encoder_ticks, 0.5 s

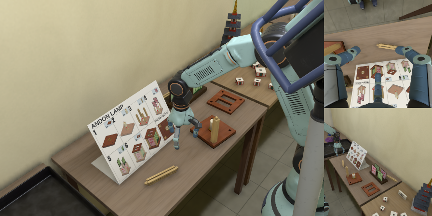R joints -13 17 109 -2 49 -37, 423 98 230, -3 -1 -100, 62 78 -2, 92, tips 0 -54 147, 47 27 147, -47 27 147. Torso joints 278. Base. Camera -118 803 1104, 52 -57 -63, -75 -66 -2
1901,2236,3288,2022,2600,1628,92,0,-54,147,47,27,147,-47,27,147,278,0,0,2048

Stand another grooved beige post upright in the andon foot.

1788,2381,3251,1995,2486,2109,92,0,-54,147,47,27,147,-47,28,147,278,0,0,2048
